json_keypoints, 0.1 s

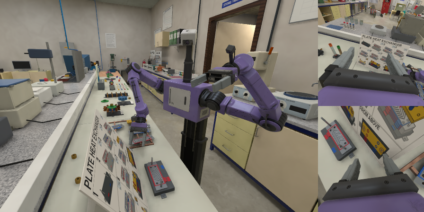R 504 24 1017, 47 40 -79, 65 -76 0, 67. L 429 370 1411, 93 -18 -31, -21 -98 -4, 94. Base. Camera 887 649 1505, -62 -71 -33, -76 66 2
{"right": {"points": [447.7, -24.5, 1111.4, 475.5, 56.9, 1017.1, 532.2, -9.2, 1016.9]}, "left": {"points": [316.9, 392.4, 1447.6, 417.2, 314.6, 1408.4, 440.6, 426.1, 1412.9]}, "base": [0.0, 0.0, 0.000]}

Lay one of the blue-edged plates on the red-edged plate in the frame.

{"right": {"points": [432.8, -92.8, 1108.1, 474.3, -17.8, 1013.6, 518.2, -93.0, 1013.3]}, "left": {"points": [316.3, 393.1, 1447.7, 416.7, 315.4, 1408.4, 440.0, 426.9, 1412.9]}}
